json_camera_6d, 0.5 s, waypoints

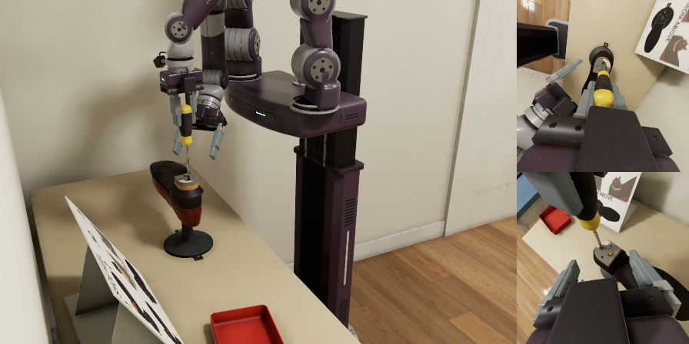R -168 -55 1424, -21 92 -33, -95 -12 29, 94. L -184 -132 1338, 1 92 40, -84 22 -50, 29. Base. Camera 795, -1 -92 -40
{"right": {"position": [-0.168, -0.055, 1.424], "rotation": [-0.229, -0.371, -0.900, -0.950, -0.116, 0.290], "gripper": 0.094}, "left": {"position": [-0.184, -0.132, 1.338], "rotation": [0.546, 0.328, -0.771, -0.838, 0.224, -0.498], "gripper": 0.029}, "base": [0.000, 0.000, 0.000]}

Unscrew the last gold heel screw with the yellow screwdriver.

{"right": {"position": [-0.168, -0.055, 1.425], "rotation": [-0.229, -0.371, -0.900, -0.950, -0.116, 0.290], "gripper": 0.094}, "left": {"position": [-0.185, -0.136, 1.332], "rotation": [0.045, 0.394, -0.918, -0.999, 0.021, -0.040], "gripper": 0.000}, "base": [0.001, 0.000, 0.000]}
